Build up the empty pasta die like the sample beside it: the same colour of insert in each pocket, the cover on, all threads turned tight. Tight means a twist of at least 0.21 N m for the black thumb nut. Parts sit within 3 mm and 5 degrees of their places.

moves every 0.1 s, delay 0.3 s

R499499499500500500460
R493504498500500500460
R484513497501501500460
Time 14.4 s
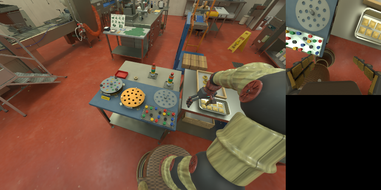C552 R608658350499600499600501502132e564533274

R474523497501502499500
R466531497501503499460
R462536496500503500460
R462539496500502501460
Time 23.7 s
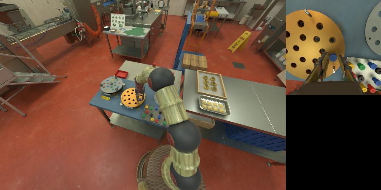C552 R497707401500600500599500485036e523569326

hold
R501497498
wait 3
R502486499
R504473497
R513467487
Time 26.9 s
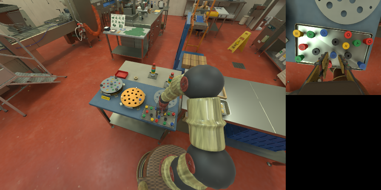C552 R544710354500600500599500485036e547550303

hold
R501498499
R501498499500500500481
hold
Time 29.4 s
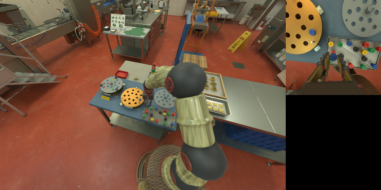C552 R513692374501600499599499485026e535548303

R456499527
R456500527
R456500527
R457502526
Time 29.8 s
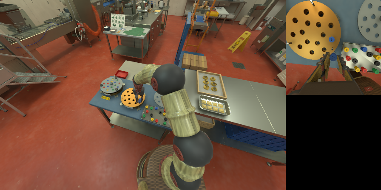C552 R494691386501600499599499485026e525554311

R461504525
R470506519
R482506511
R493503504
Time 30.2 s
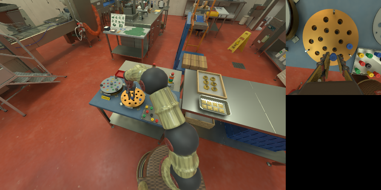C552 R475693398501600499599499485026e515564319

hold
hold
hold
hold
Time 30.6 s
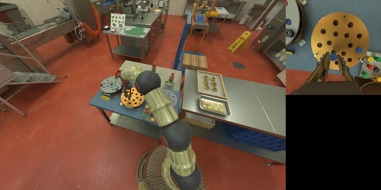C552 R468695403501600500599499485026e510571323

hold
hold
R501498499
hold
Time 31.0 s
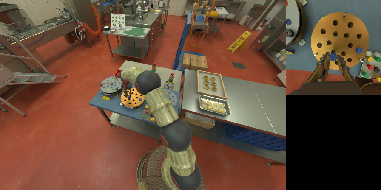C552 R467695403500600500599500485026e510571324

hold
R501502500
R502506501
R502509501
R502508501
R501510500
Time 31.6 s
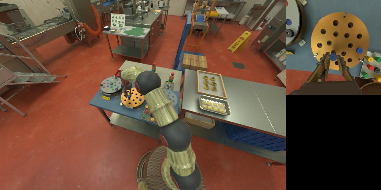C552 R467696404500600500599500485026e510572324

R501511499
R501512498
R501511499501500501510
R501507499
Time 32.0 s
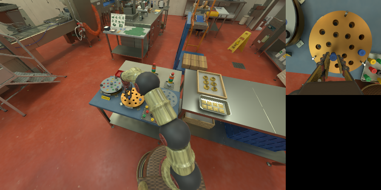C552 R468701404500600500599500485026e509575326

R501501499500500500500
R501499499
hold
hold
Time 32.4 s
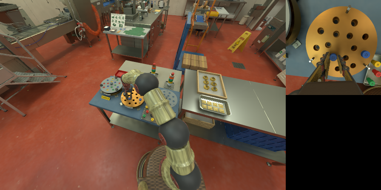C552 R468706404500600500599500485026e509577327

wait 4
R501497499
hold
hold
R501498498
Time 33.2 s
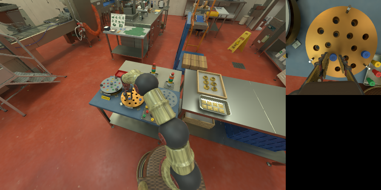C552 R468706404500600500599500485036e509577327

hold
R501496499
R502487499
R505476497
R518470491
R533472484
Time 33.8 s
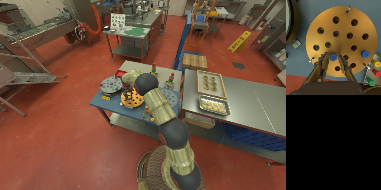C552 R468706404500600500599500485036e509577327

R543481480
R547491478
R547497478
R546500478
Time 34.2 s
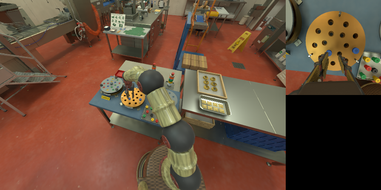C552 R475695401500600500599500485036e515567321

R547502478
R547505478
R542512480
R535520483
